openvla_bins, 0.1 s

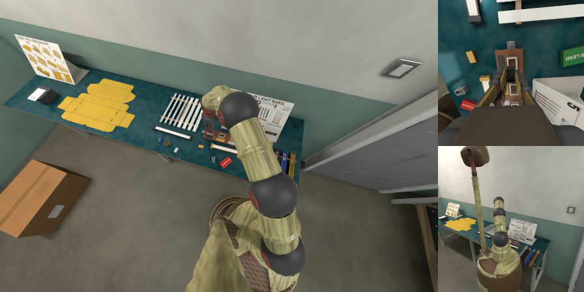R -57 -122 1029, 1 41 91, 32 -86 38, 19. Base. Head 31 66. Camera 1722, 0 -40 -92

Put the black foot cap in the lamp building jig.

126 128 131 128 127 126 19 128 128 128 128 128
